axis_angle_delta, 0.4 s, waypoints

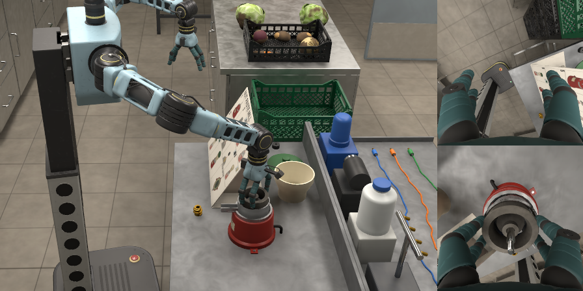R 497 -392 164, 0 0 -100, -72 -70 0, 75, tips 19 -45 131, 19 46 131, -19 47 131, -19 -47 131. L 420 294 320, 0 0 -100, 81 -58 0, 112, tips 19 66 131, 19 -66 131, -19 -66 131, -19 66 131. Base. Camera -1 -1744 1292, 22 81 -55, 97 -25 2

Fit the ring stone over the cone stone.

right position: -0.1 0.0 -0.1; rotation: 0.40 -0.35 -0.85 0.6; gripper: 6.3; thumb: 0.0 -0.1 0.0; index: 0.0 0.1 0.0; middle: 0.0 0.1 0.0; ring: 0.0 -0.1 0.0
left position: 0.0 0.0 0.0; rotation: 0.44 -0.23 -0.87 0.1
base: 0.0 0.0 0.0
